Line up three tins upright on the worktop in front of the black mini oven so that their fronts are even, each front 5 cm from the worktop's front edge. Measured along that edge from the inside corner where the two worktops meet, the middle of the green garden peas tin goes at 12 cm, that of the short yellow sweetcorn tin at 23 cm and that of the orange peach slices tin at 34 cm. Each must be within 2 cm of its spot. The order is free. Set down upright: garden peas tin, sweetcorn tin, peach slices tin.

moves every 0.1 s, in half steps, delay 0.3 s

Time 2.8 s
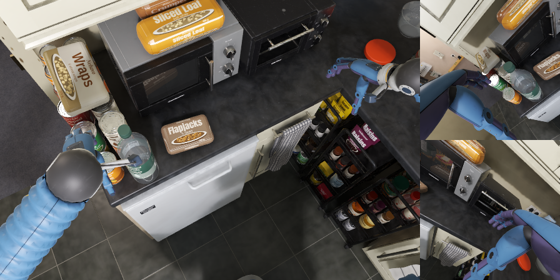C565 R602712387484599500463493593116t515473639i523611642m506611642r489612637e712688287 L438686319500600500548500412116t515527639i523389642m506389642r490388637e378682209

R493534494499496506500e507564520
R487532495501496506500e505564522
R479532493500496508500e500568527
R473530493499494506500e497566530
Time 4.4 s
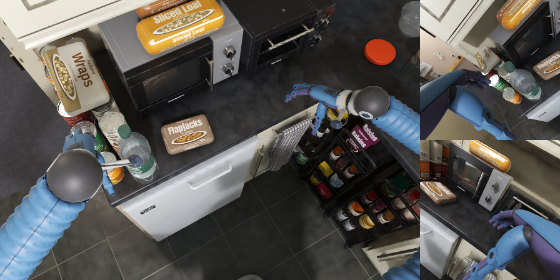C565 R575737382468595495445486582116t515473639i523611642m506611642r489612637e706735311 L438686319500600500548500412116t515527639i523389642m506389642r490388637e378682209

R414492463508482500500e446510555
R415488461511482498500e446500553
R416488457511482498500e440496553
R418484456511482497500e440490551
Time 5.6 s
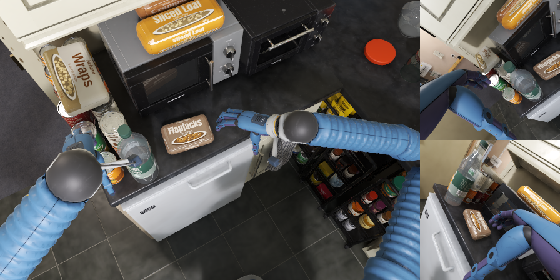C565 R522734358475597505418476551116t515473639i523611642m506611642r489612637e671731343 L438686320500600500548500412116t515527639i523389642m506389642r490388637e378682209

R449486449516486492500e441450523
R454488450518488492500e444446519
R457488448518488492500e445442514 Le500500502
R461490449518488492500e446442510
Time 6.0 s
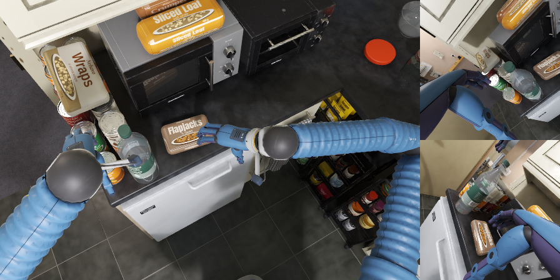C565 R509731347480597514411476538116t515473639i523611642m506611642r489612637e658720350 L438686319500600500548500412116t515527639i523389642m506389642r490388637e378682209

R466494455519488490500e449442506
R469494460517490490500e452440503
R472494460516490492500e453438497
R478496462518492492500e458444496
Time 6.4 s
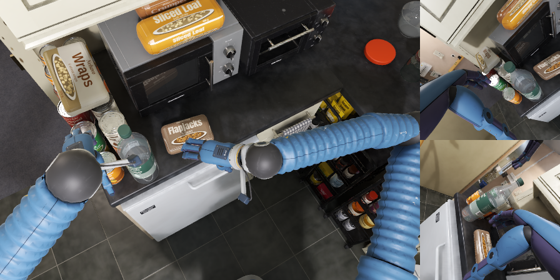C565 R500729338484595526406477527116t515473639i523611642m506611642r489612637e647708353 L438686319500600500548500412116t515527639i523389642m506389642r490388637e378681209

R482496465518492492500e461444493
R483498469516492492500e461446491
R486498474516494492500e464448489
R488498474516494492500e464448487
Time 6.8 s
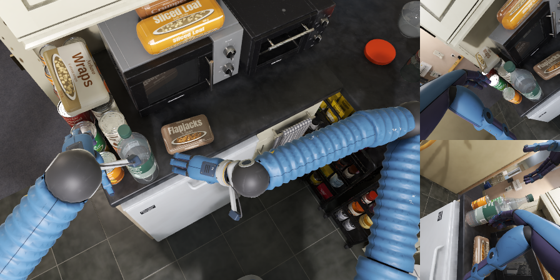C565 R494729330489592537403481517116t515473639i523611642m506611642r489612637e637694352 L438686319500600500548500412116t515527639i523389642m506389642r490388637e378681209

R491498477516494492500e469448484
R493498480514496491500e469448482
R494498482514496493500e471456483
R495498485514496493500e475460484
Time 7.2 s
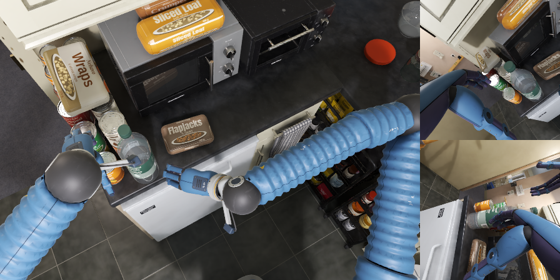C565 R491729325493587548401486510116t515473639i523611642m506611642r489612637e630681350 L438686319500600500548500412116t515527639i523389642m506389642r490388637e378681209

R499498487514496493500e477462484
R500498490512498493500e479462483
R500498490512498495500e479466483
R500498492512498495500e483472486
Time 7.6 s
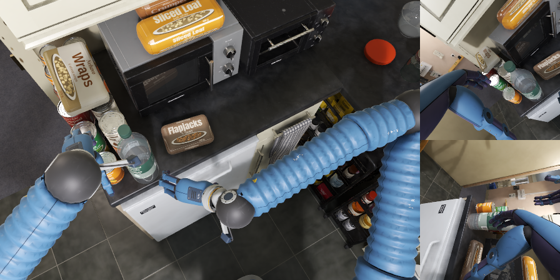C565 R489729322496582557401491506116t515473639i523611642m506611642r489612637e624670345 L438686319500600500548500412116t515527639i523389642m506389642r490388637e378681209

R501496494509498496500e485474486
R501498494507498496500
R503496495507500496500e486480488
R503498497507500498500
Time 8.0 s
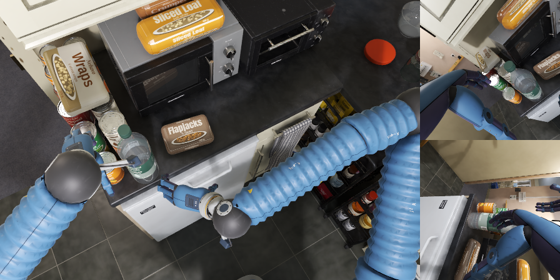C565 R489729321499577564400496504116t515473639i523611642m506611642r489612637e620662341 L438686319500600500548500412116t515527639i523389642m506389642r490388637e378681209

R503496497507500498500e490486491
R503496497505500497500e492486492
R503496497504500499500e493490494
Re496498499
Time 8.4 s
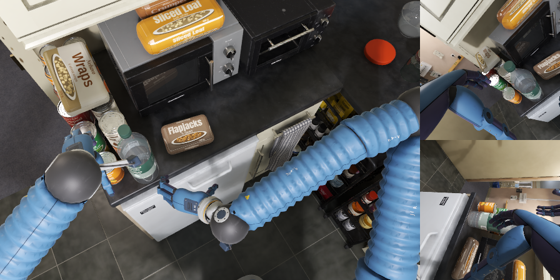C565 R489729320501573568400499503116t515473639i523611642m506611642r489612637e618658338 L438686319500600500548500412116t515527639i523389642m506389642r490388637e378681209

hold
hold
hold
hold
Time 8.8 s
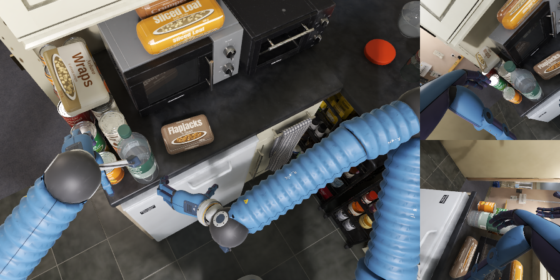C565 R489729320502571571400500503116t515473639i523611642m506611642r489612637e617654336 L438686319500600500548500412116t515527639i523389642m506389642r490388637e378681209

R504496499
R505494497
R505494497
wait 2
R489498493502500499500t500501500i500499500m500499500r500499500 L493490494500502500500
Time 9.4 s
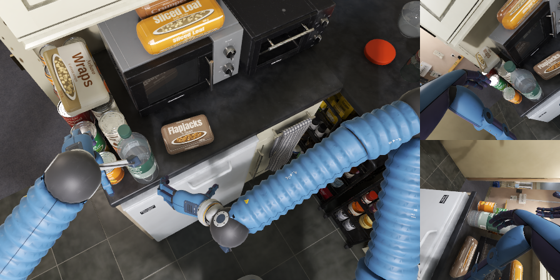C565 R489728320502571571400500503116t515473639i523611642m506611642r489612637e617654336 L438686319500600500548500412116t515527639i523389642m506389642r490388637e378681209

R471500485504500499500t500504502i500496500m500495500r500496500 L480482487500504500500
R444502468509504498500t500507502i500492500m500492500r500492500e404474487 L455476473502508500500
R424504457513508499500t500509502i500490500m500490500r500490500e368464474 L433474463502512500500
R406504446515508499500t500508501i500490500m500490500r500490500e346466463 L412478456500516500500
R401506443515508499500t500506500i500495500m500495500r500495500e342474456 L402486456500518500500
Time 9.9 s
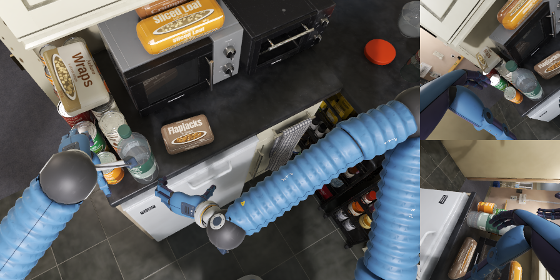C565 R486728319502570572400500503116t515475639i523609642m506609642r489610637e612653336 L436684318500600500547500412116t515527639i523389642m506389642r490388637e378682208

R400508447515510499500t500504502i500495500m500495500r500495500e342482448 L401492458500520500500
R400508453516510500500t500503502i500498500m500499500e348492441 L405494459500520500500
R400508464517510498500t500514501i500491500m500495500e356502441 L407494461500520500500
R395512475517510498500t500502501i500499500m500499500e362512440 L405496461500518500500
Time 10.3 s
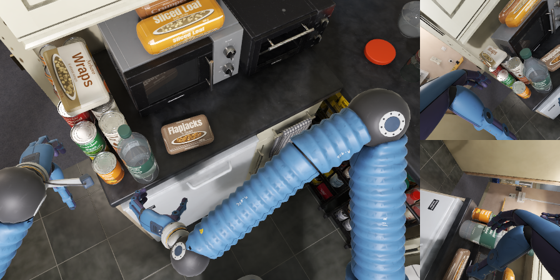C565 R467730309508563577400501509096t515486641i523597642m506597642r490598637e582645328 L418681310500600500536500407116t515527639i523389642m506389642r490388637e372688195

R393514493515510499500t499496500e371542463 L405494461500518502500
R393520509515508499500e383590507 L403496460500520502500
R398524531515508497500e397626537 L402496462500520500500
R408526550513508497500e413640547 L404496463500518500500
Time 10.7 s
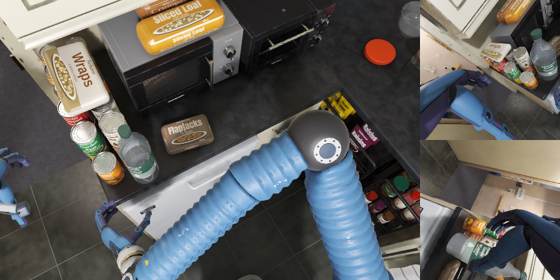C565 R445732302516553583402501518082t515495644i523590642m506593642r490595637e551644315 L396680302501600500522500402116t515527639i523389642m506389642r490388637e368695183

R429528563511506498500e440640553 L410494462500518500500
R453528569510504500500e464634555 L423494463500516502500
R480526559506502499500e484614550 L443496472500512502500
R498518541e497582538 L465494483500508500500
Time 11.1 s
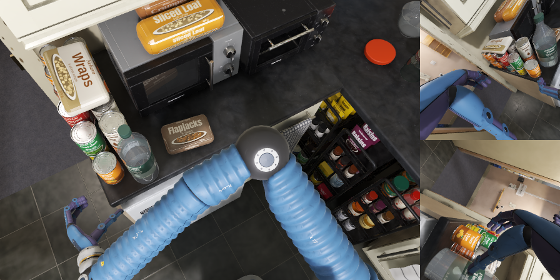C565 R422737307523545586403501525091t514488643i523594642m506594642r490595637e530666320 L374681294501600500508500400116t515527639i523389642m506389642r490388637e366701174

R505504522e497548520 L486494490
hold
R502500499502500500500
R502496499
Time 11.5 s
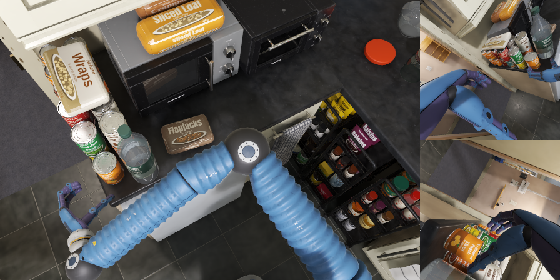C565 R416743319526541587404501528091t514488643i523594642m506594642r490595637e527688330 L360680288501600500498500400116t515527639i523389642m506389642r490388637e366703171

L502496500
hold
R504496501
R504496501
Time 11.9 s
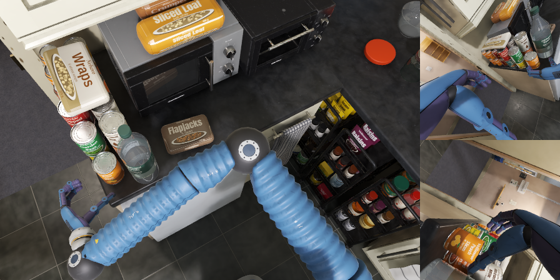C565 R416743320526540588404501528091t514488643i523594642m506594642r490595637e527690331 L359680287501600500498500400116t515527639i523389642m506389642r490388637e366703170

R504496501
hold
hold
R506500510e498522508
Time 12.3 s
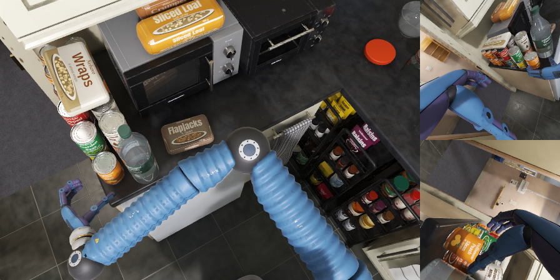C565 R416743320526540588404501528091t514488643i523594642m506594642r490595637e527690331 L359680288501600500498500400116t515527639i523389642m506389642r490388637e366703171

R509506521e504536517
R515516541500500502500e515552530
R517524556
R518522562
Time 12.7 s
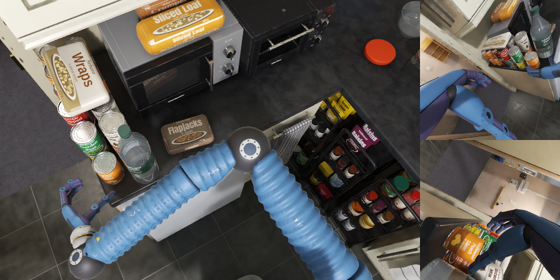C565 R417743322526540588404501528091t514488643i523594642m506594642r490595637e528691332 L359680287501600500498500400116t515527639i523389642m506389642r490388637e366703171

R517516556
R516510543
R512508534
R510506525
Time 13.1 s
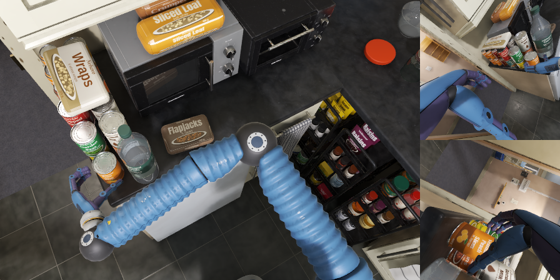C565 R420749334526541588404500528091t514488643i523594642m506594642r490595637e534699339 L359680288501600500498500400116t515527639i523389642m506389642r490388637e366703171

R509504521
R507500512
hold
hold
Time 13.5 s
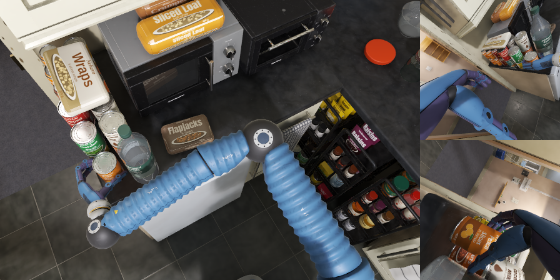C565 R422751340525541588404500528091t514488643i523594642m506594642r490595637e539701343 L359680288501600500498500400116t515527639i523389642m506389642r490388637e366703170

hold
hold
hold
R500496498
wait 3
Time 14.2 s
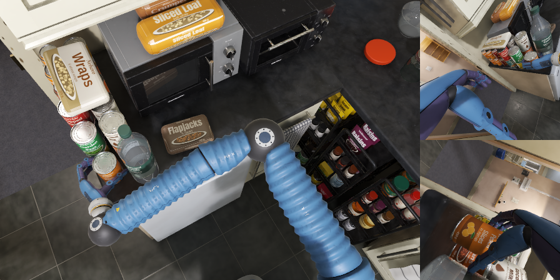C565 R422751342525541588404500528091t514488643i523594642m506594642r490595637e540701343 L359680288501600500498500400116t515527639i523389642m506389642r490388637e366703171

Rt501505498i500497500m500496500r500496500
Rt501506498i500495500m500495500r500495500
Rt500506499i500495500m500495500r500495500
Rt500504500i501500500m500499500r500495500
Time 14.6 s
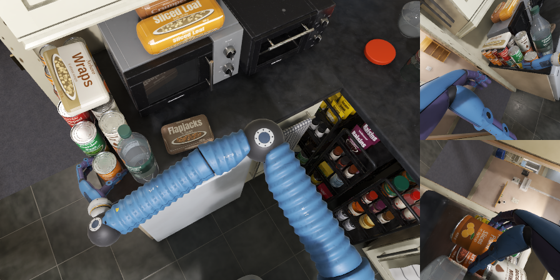C565 R422751341525541588404500528091t514488643i523593642m506594642r490595637e539701343 L359680288501600500498500400116t515527639i523389642m506389642r490388637e366703170

Rt500507503i500495500m500498500r500499500
Rt501524505i499486499m500493499r500497500
Rt501540505i498477497m500487498r500494500
Rt501542503i498474496m500486497r500493499
R502490499m500485497r500492499
R501480494t500537502i498473496e490490491
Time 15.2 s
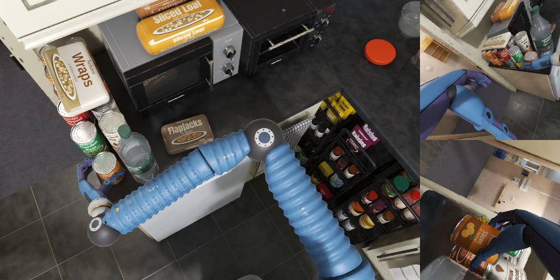C565 R422751341525541588404500528080t515495643i523590642m506590642r490590637e539701343 L359680288501600500498500400116t515527639i523389642m506389642r490388637e366703170

R497466479
R492454457
R488456439
R485456435
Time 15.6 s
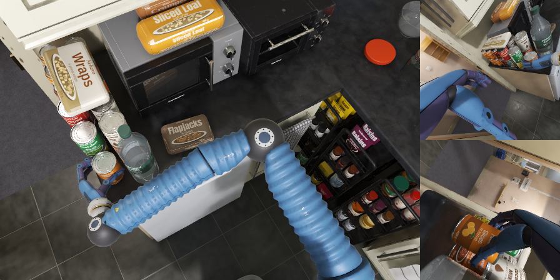C565 R422750341526541588404500528076t516499644i523590642m506590642r489590638e539700343 L359681288501600500498500400116t515527639i523389642m506389642r490388637e366703170

R485462443
R491472461e470504480
R499482479e480516491
R502490492
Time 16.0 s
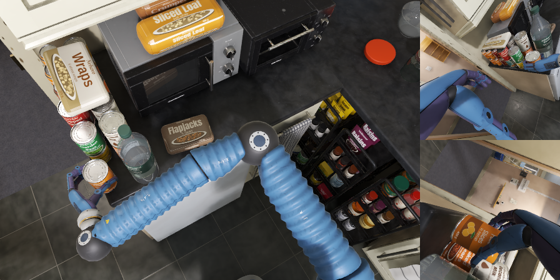C565 R419742330525541588404500528076t516499644i523590642m506590642r489590638e534696338 L359680287501600500498500400116t515527639i523389642m506389642r490388637e366703170

R503492497t499536502i499473496
hold
hold
R509484490 L504496499
